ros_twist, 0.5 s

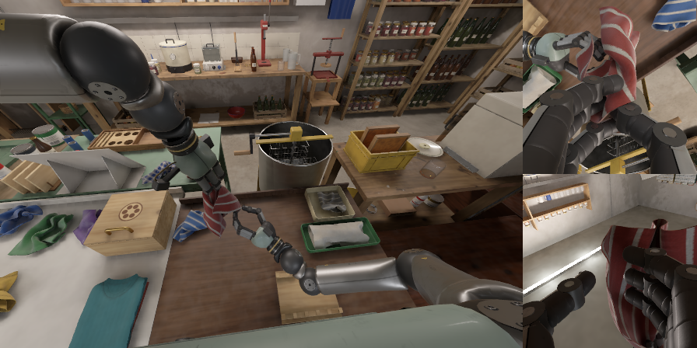R 472 28 220, 70 67 23, -69 72 -1, 26, tips 0 -23 145, 23 21 147, 0 21 147, -23 21 147. L 447 90 425, 14 -14 -98, 71 70 0, 0, tips 0 5 145, 23 3 144, 0 -10 149, -23 6 144. Base. Camera 134 -9 778, 68 -8 -73, -11 -99 0

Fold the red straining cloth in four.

right_twist: {linear: {x: 0.012, y: 0.011, z: 0.003}, angular: {x: 0.00, y: 0.00, z: 0.00}}
right_gripper: {position: 0.026}
right_thumb: {thumb_x: 0.000, thumb_y: 0.000, thumb_z: 0.000}
right_index: {index_x: 0.000, index_y: 0.000, index_z: 0.000}
right_middle: {middle_x: 0.000, middle_y: 0.000, middle_z: 0.000}
right_ring: {ring_x: 0.000, ring_y: 0.000, ring_z: 0.000}
left_twist: {linear: {x: 0.000, y: 0.000, z: 0.000}, angular: {x: 0.00, y: 0.00, z: 0.00}}
left_gripper: {position: 0.000}
left_thumb: {thumb_x: 0.000, thumb_y: 0.000, thumb_z: 0.000}
left_index: {index_x: 0.000, index_y: 0.000, index_z: 0.000}
left_middle: {middle_x: 0.000, middle_y: 0.000, middle_z: 0.000}
left_ring: {ring_x: 0.000, ring_y: 0.000, ring_z: 0.000}
cmd_vel: {linear: {x: 0.000, y: 0.000}, angular: {z: 0.000}}
